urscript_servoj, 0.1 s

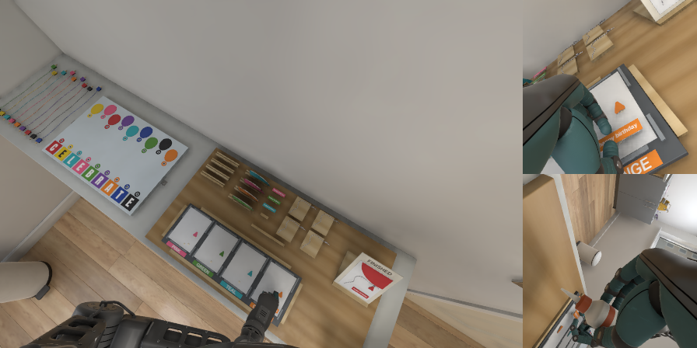R joints -63 72 -44 105 10 46 -111, -58 -234 122, 75 57 -33, -64 74 -19, 27, tips 15 25 125, 24 67 126, 6 68 125, -11 43 55. L joints 2 28 -102 110 -42 -72 80, 62 -28 34, 1 -1 -100, -87 49 -2, 2, tips 17 -33 107, 18 -58 108, 6 -43 69, -10 -41 61. Torso joints 676. Base. Head 3 69. Camera 216 3 874, 36 2 -93, 4 -100 0
servoj([-1.1054, 1.2640, -0.7766, 1.8383, 0.1715, 0.8042, -1.9442]) # right
rq_move(183) # right
set_thumb([0.015, 0.025, 0.125]) # right
set_index([0.024, 0.067, 0.126]) # right
set_middle([0.006, 0.068, 0.125]) # right
set_ring([-0.011, 0.043, 0.055]) # right
servoj([0.0279, 0.4918, -1.7729, 1.9124, -0.7274, -1.2547, 1.4005]) # left
rq_move(249) # left
set_thumb([0.017, -0.033, 0.107]) # left
set_index([0.018, -0.058, 0.108]) # left
set_middle([0.006, -0.043, 0.069]) # left
set_ring([-0.010, -0.041, 0.061]) # left
set_torso([0.676])
set_base([0.000, 0.000, 0.0000])
set_head([0.0449, 1.2015])

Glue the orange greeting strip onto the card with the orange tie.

rq_move(223) # right
set_thumb([0.015, 0.033, 0.123]) # right
set_index([0.023, 0.063, 0.124]) # right
set_middle([0.006, 0.064, 0.124]) # right
servoj([0.0279, 0.4900, -1.7694, 1.9043, -0.7264, -1.2504, 1.4058]) # left
rq_move(255) # left
set_thumb([0.017, -0.036, 0.105]) # left
set_index([0.019, -0.055, 0.107]) # left
set_base([0.000, 0.000, -0.0001])
set_head([0.0429, 1.2011])
